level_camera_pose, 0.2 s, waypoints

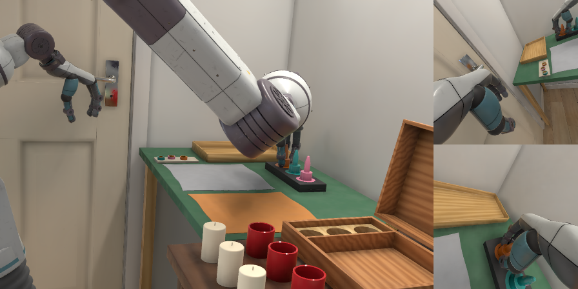R 232 356 1469, 0 100 0, 48 0 88, 24, tips 21 36 153, 33 81 154, 9 80 154. L -376 269 1487, 8 99 12, -59 14 -79, 58, tips 22 -19 153, 30 -97 155, 6 -97 155. Base. Camera 1198, 2 22 98, 100 -8 0
R558589617500600500548500588024t500500500i500500500m500500500 L406567622508599512441514421058t500500500i500500500m500500500 B500500500

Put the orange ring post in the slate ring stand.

R558589617500600500548500588026t500499500i500501500m500501500 Lm500501500
